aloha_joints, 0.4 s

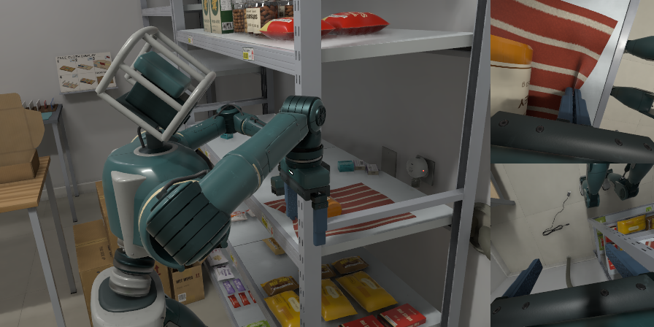R joints 19 118 16 125 -46 101 -141, 254 -330 213, 0 0 -100, 0 100 0, 110. L joints 100 34 -98 111 99 -76 166, 403 67 14, 0 -15 -99, -100 0 -1, 2. Torso joints 325. Base. Camera -51 -993 601, 27 90 -34, 95 -30 -6
[1.745, 0.591, -1.708, 1.943, 1.724, -1.332, 2.897, 0.02, 0.340, 2.060, 0.277, 2.183, -0.808, 1.766, -2.468, 1.00, 0.325, 0.000, 0.000, 0.000]

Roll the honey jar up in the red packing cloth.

[1.768, 0.583, -1.682, 1.903, 1.768, -1.373, 2.867, 0.00, 0.342, 2.061, 0.278, 2.181, -0.806, 1.769, -2.468, 1.00, 0.324, 0.000, 0.000, 0.000]
